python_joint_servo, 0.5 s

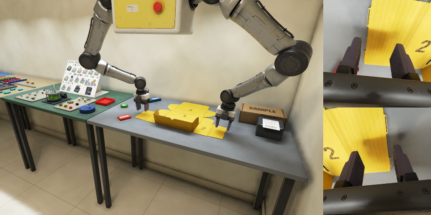R joints 2 57 -65 104 31 -50 58, 206 -318 44, 1 7 -100, -4 -100 -7, 50. L joints 4 42 -64 104 24 -65 59, 224 201 43, 0 -6 -100, -3 -100 6, 50. Torso joints 582. Base. Camera -758 -396 503, 84 39 -37, 43 -90 2
right.servo_j([0.032, 0.987, -1.135, 1.809, 0.534, -0.872, 1.020])
right.gripper.move(0.050)
left.servo_j([0.068, 0.727, -1.123, 1.815, 0.417, -1.134, 1.023])
left.gripper.move(0.050)
torso.move(0.582)
base.move(0.000, 0.000, 0.000)

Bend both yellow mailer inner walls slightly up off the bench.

right.servo_j([0.035, 0.917, -1.145, 1.698, 0.526, -0.845, 0.991])
left.servo_j([0.060, 0.678, -1.130, 1.702, 0.406, -1.059, 0.994])
